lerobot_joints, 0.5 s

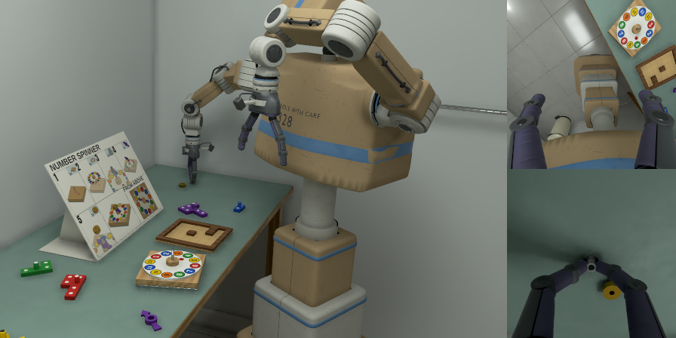R joints 103 118 -144 60 -49 14 -27, -57 -711 21, -1 0 -100, 40 92 0, 8, tips 0 -13 145, 0 12 146. L joints 127 1 -88 103 -82 36 -74, 281 42 372, 0 0 -100, 0 -100 0, 126, tips 0 75 146, 0 -74 147. Torso joints 562. Base. Camera 1119 931 723, -64 -70 -31, -75 66 5
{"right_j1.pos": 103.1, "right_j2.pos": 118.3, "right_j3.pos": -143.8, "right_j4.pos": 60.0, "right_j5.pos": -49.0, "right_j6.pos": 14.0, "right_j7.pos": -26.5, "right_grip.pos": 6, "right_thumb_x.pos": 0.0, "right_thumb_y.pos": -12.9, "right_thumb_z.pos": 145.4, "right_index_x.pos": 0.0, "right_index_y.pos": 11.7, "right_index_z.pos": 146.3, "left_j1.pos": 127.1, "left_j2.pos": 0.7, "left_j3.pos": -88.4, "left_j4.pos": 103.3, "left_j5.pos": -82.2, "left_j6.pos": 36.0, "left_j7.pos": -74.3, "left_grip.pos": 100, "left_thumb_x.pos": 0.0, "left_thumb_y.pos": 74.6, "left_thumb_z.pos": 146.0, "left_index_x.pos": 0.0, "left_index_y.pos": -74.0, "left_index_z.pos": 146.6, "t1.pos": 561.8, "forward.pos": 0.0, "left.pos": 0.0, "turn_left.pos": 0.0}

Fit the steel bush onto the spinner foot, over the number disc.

{"right_j1.pos": 91.2, "right_j2.pos": 122.2, "right_j3.pos": -125.3, "right_j4.pos": 68.4, "right_j5.pos": -57.3, "right_j6.pos": 12.0, "right_j7.pos": -26.8, "right_grip.pos": 0, "right_thumb_x.pos": 0.0, "right_thumb_y.pos": -4.8, "right_thumb_z.pos": 142.2, "right_index_x.pos": 0.0, "right_index_y.pos": 0.0, "right_index_z.pos": 141.6, "left_j1.pos": 127.3, "left_j2.pos": 0.8, "left_j3.pos": -88.3, "left_j4.pos": 103.3, "left_j5.pos": -82.3, "left_j6.pos": 36.2, "left_j7.pos": -74.4, "left_grip.pos": 100, "left_thumb_x.pos": 0.0, "left_thumb_y.pos": 74.6, "left_thumb_z.pos": 146.0, "left_index_x.pos": 0.0, "left_index_y.pos": -74.0, "left_index_z.pos": 146.6, "t1.pos": 560.6, "forward.pos": 0.0, "left.pos": 0.0, "turn_left.pos": 0.0}
